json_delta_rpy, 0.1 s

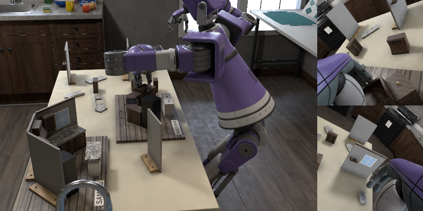R 346 -426 287, 0 0 -100, 99 17 0, 63, tips 15 7 124, 23 86 125, 6 85 125, -10 40 66. L 387 -20 94, 1 -1 -100, -96 28 -1, 41, tips 14 -17 124, 24 -73 126, 7 -74 125, -10 -43 55. Base. Camera -288 1519 831, 32 -84 -44, -93 -36 1

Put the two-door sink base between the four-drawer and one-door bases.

{"left": {"position": {"x": 0.2, "y": 0.0, "z": -0.7}, "grip": 0.28}}
